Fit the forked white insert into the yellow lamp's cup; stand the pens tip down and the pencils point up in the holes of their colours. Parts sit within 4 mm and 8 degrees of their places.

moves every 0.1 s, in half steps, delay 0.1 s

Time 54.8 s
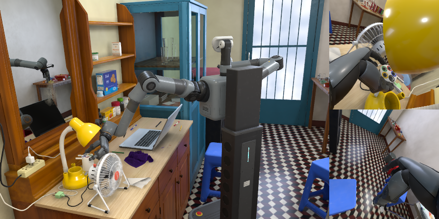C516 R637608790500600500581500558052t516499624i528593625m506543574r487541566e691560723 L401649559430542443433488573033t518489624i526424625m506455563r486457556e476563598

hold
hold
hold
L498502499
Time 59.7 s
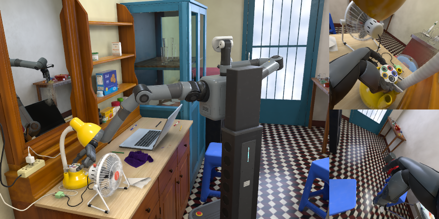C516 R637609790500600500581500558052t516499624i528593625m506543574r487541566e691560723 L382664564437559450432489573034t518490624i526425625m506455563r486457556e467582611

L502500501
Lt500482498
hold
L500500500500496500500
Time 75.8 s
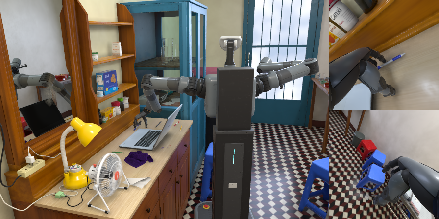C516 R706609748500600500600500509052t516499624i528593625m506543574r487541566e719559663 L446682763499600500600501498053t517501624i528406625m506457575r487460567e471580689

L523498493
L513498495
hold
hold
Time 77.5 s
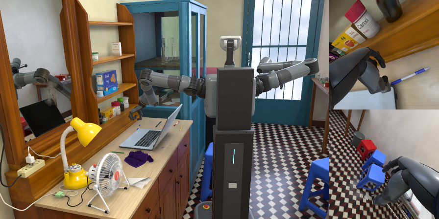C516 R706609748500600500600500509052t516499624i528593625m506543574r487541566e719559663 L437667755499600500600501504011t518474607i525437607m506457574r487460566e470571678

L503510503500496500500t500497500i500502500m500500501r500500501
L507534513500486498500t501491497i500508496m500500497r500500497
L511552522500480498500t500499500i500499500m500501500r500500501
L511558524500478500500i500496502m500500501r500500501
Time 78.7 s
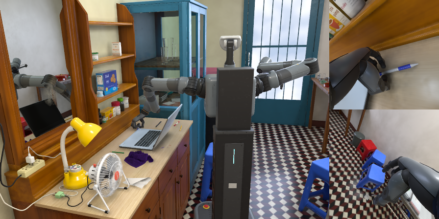C516 R706609748500600500600500509052t516499624i528593625m506543574r487541566e719559663 L440686761501600500597499524009t517471607i525436609m506456575r487460567e473584693

L500500500
hold
L500504500500498500500
L500506500
hold
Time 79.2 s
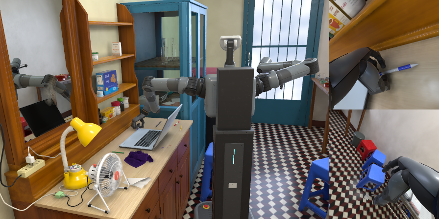C516 R706609748500600500600500509052t516499624i528593625m506543574r487541566e719559663 L440686761501600500597499525009t517471607i525436608m506456575r487460567e473585693

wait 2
Lt500495500i500504500
hold
Li500504500
Li500504501
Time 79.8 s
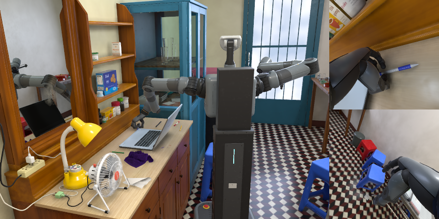C516 R706609748500600500600500509052t516499624i528593625m506543574r487541566e719559663 L440686761500600500597500525003t517468607i525440608m506456575r487460567e473585693

Li500504501
Lt500498501i500504501
Lt500497500i500505500
L502504500t500496500i500505500
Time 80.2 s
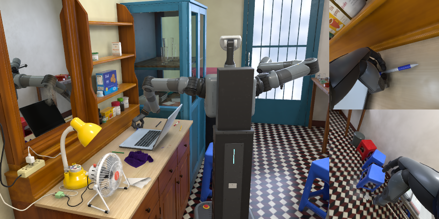C516 R706609748500600500600500509052t516499624i528593625m506543574r487541566e719559663 L440686761500600500597500525000t517466608i525444609m506456575r487460567e473585693

Lt500500499i500501500
Lt500498498i500502498m500500498r500500499
Lt501496498i500503497m500500497r500500497
Li500503498m500500497
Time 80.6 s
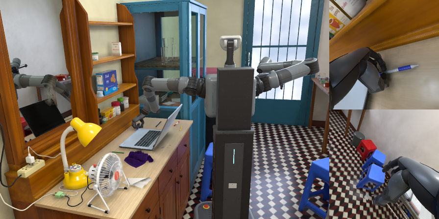C516 R706609748500600500600500509052t516499624i528593625m506543574r487541566e719559663 L440686761500600500597499525000t517466607i525446609m506456575r487460567e473585693

Li500503499m500500497r500500497
Lm500500497r500500497
Lm500500497r500500497
Lm500500497r500500497
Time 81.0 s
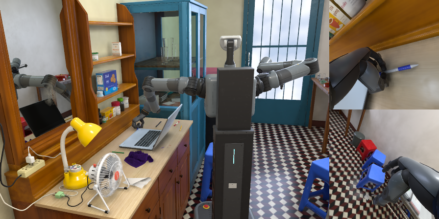C516 R706609748500600500600500509052t516499624i528593625m506543574r487541566e719559663 L440686761501600500597499525000t517465607i525446608m506456570r487460563e473585693

hold
L500500500m500500497r500499497
L500492500
L500482500i500504498m500500497r500499498
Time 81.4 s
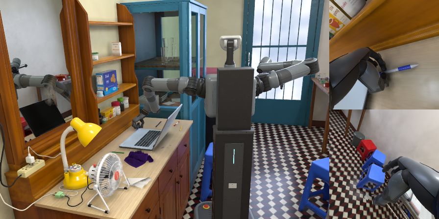C516 R706609748500600500600500509052t516499624i528593625m506543574r487541566e719559663 L440686761501600500597499525000t517465607i525446608m506456567r487459559e473585693

L500472500
L500462500t501496499m500499498r500499499
L500448500
L500452500
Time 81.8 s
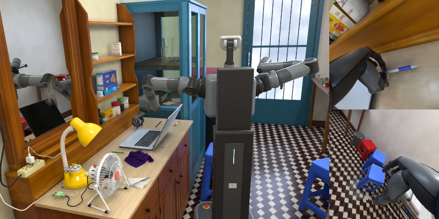C516 R706608748500600500600500509052t516499624i528593625m506543574r487541566e719559663 L440681761501600500597499525000t517464607i525446609m506456564r487458557e472582691

L500474500
hold
L500500500
hold
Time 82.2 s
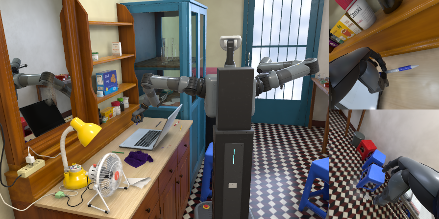C516 R706609748500600500600500509052t516499624i528593625m506543574r487541566e719559663 L440674761501600500597499525000t517464607i525446609m506455564r486458557e471578689

hold
Le497512495
Le495516487
Le495520485
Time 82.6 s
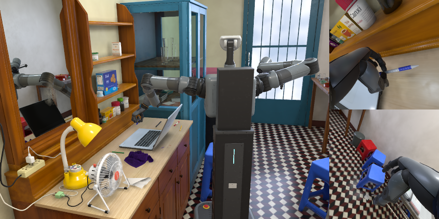C516 R706609748500600500600500509052t516499624i528593625m506543574r487541566e719559663 L440674760501600500597499525000t517464607i525446609m506455564r486458557e471580688

Re500504500 Le495524485
Le493526485
Re500494500 Le495526487
Re498498500 Le497528486
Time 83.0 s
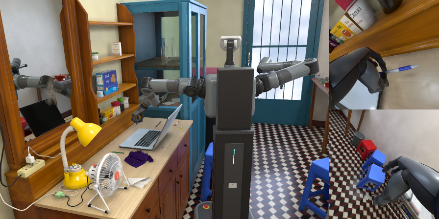C516 R706608748500600500600500509052t516499624i528593625m506543574r487541566e719560663 L440674761501600500597499525000t517464607i525446609m506455564r486458557e470584685

Le497532486
Le498532482
Le499536486
Le501540484
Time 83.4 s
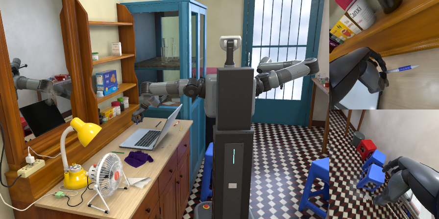C516 R706609748500600500600500509052t516499624i528593625m506543574r487541566e719559663 L440674761501600500597499525000t517464607i525446609m506455564r486458557e469593681

L500500502e503544485
L498500500e505544485
Le504526489
hold
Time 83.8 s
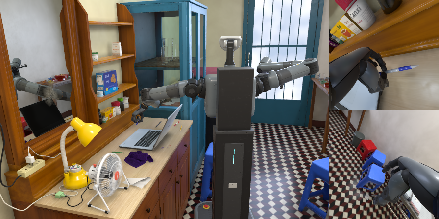C516 R706608748500600500600500509052t516499624i528593625m506543574r487541566e719559663 L440674760501600500597499526000t517464607i525446609m506455564r486458557e470600679

hold
hold
L488490462491502504500
L475482422481504508500
L471480404479506509500
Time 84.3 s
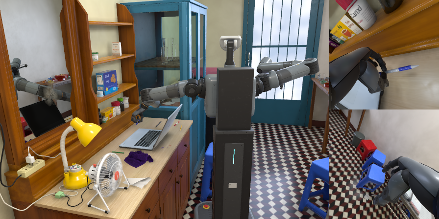C516 R706609748500600500600500509052t516499624i528593625m506543574r487541566e719559663 L439674757500600497597501525000t517464607i525446609m506455564r486458557e469599677

L471480404477506509500
L469480406477504509500
L470480408477504509500
L472480408477504509500
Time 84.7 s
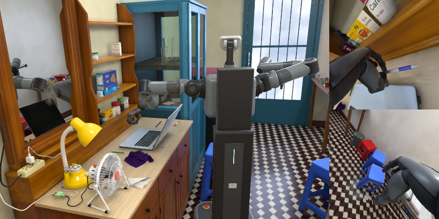C516 R706608748500600500600500509052t516499624i528593625m506543574r487541566e719559663 L432669736492598481597512520000t517464607i525446609m506455564r486458557e467583668

L471480406477504509500
L469478406477504507500
L469478406477504507500e535424527
L470480408477504509500e529446518
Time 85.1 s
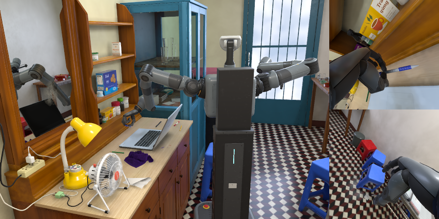C516 R706609748500600500600500509052t516499624i528593625m506543574r487541566e719559663 L425664712484592464597522513000t517464607i525446609m506455564r486458557e474556673

L470480408477504509500e527458519
L469480404477504509500e522466518
L469482406477504509500e518476515
L471482406477504509500
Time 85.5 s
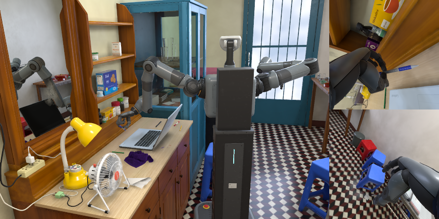C516 R706608748500600500600500509052t516499624i528593625m506543574r487541566e719559663 L419660694477584451595529506000t517464607i525446609m506455564r486458557e479549676

L471482406477504509500
L470482408477504509500
L469482406477504509500
L469482406477504509500
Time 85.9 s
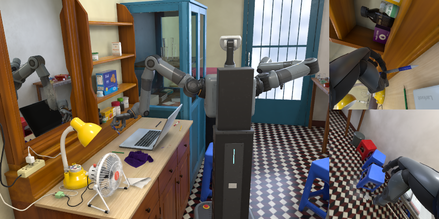C516 R706609748500600500600500509052t516499624i528593625m506543574r487541566e719559663 L411655670469571437593537496000t517464607i525446609m506455564r486458557e481547679

L471482406477504509500
L471482404480504511500
L469482404480504511500e489518498
L469482406477504509500
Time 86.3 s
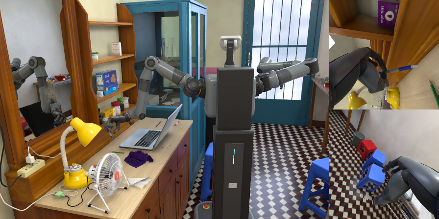C516 R706609748500600500600500509052t516499624i528593625m506543574r487541566e719559663 L405651651463559429590541488000t517464607i525446609m506455564r486458557e480549678

L469482406477504509500
L471482404477504509500
L471482404477506509500
L469482404479506509500
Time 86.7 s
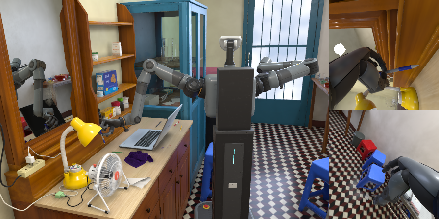C516 R706609748500600500600500509052t516499624i528593625m506543574r487541566e719559663 L398647630457544421587544478000t517464607i525446609m506455564r486458557e476554675

L469482404479504509500
L469484404479504509500
L469484404477504509500
L471484406477504509500
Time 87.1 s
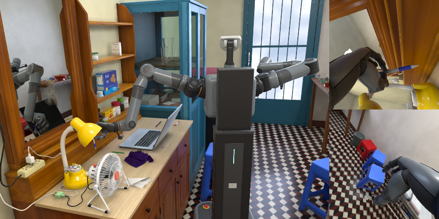C516 R706609748500600500600500509052t516499624i528593625m506543574r487541566e719559663 L391642609452528417583545467000t517464607i525446609m506455564r486458557e471562667

L471482404477506509500
L469482404479506509500
L471482404479504509500
L471484404479504509500
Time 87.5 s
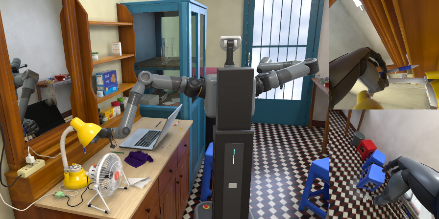C516 R706609748500600500600500509052t516499624i528593625m506543574r487541566e719559663 L384638588448510415579544457000t517464607i525446609m506455564r486458557e468572654

L472484410479504509500
L482490447487504505500t500497499i499505497
L495496485
L498498502
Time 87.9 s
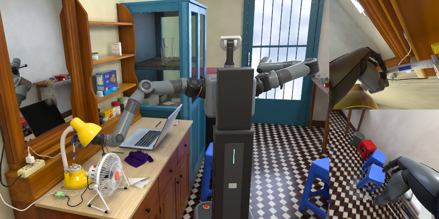C516 R706608747500600500600500509052t516499624i528593625m506543574r487541566e719559663 L378635570445495416575542449000t517464607i525446609m506455564r486458557e469582640

hold
hold
L512514487501500504500
L521524475502500508500
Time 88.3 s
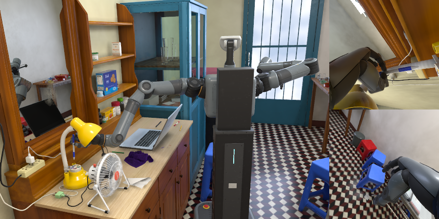C516 R706609748500600500600500509052t516499624i528593625m506543574r487541566e719559663 L378634570445495417575542448000t517464607i525446609m506455564r486458557e470583639

L512520471502498508500
L496510474
L489506476
L487504478
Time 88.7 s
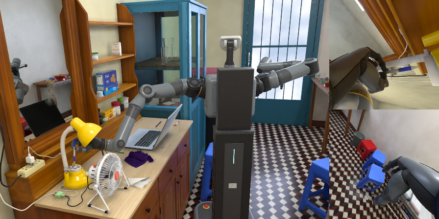C516 R706609748500600500600500509052t516499624i528593625m506543574r487541566e719559663 L380638565446493416573546450000t517464607i525446609m506455564r486458557e471588634

L491504488
L497504497
L500508500
L500512500
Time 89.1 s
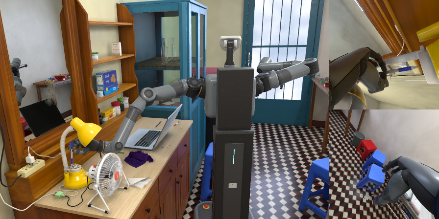C516 R706609748500600500600500509052t516499624i528593625m506543574r487541566e719559663 L378639562446493416573546449000t517464607i525446609m506455564r486458557e472592631

L500516500
L500518500
L500516500
L500514500
